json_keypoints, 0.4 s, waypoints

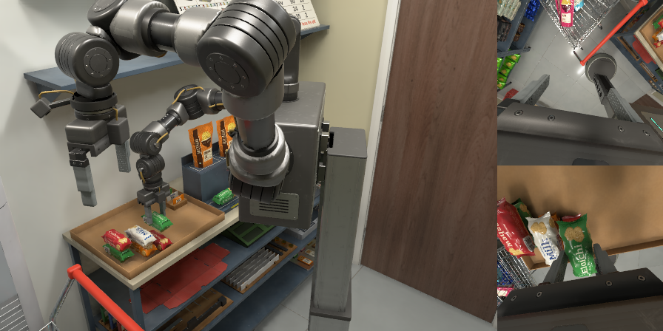R 518 -160 976, 0 0 -100, -46 -89 0, 49. L 296 448 1474, 0 0 -100, 0 -100 0, 110. Base. Camera -71 1017 1822, 19 -87 -45, -98 -21 0
{"right": {"points": [518.1, -159.6, 1096.1, 534.0, -128.7, 976.2, 502.4, -190.4, 976.1]}, "left": {"points": [296.5, 447.7, 1594.1, 296.4, 382.7, 1474.2, 296.3, 512.7, 1474.1]}, "base": [0.0, 0.0, 0.000]}

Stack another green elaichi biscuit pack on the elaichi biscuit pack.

{"right": {"points": [518.0, -159.7, 1120.1, 528.0, -139.9, 1000.1, 507.7, -179.6, 1000.1]}, "left": {"points": [296.1, 447.6, 1594.2, 296.1, 382.5, 1474.2, 296.0, 512.5, 1474.2]}}
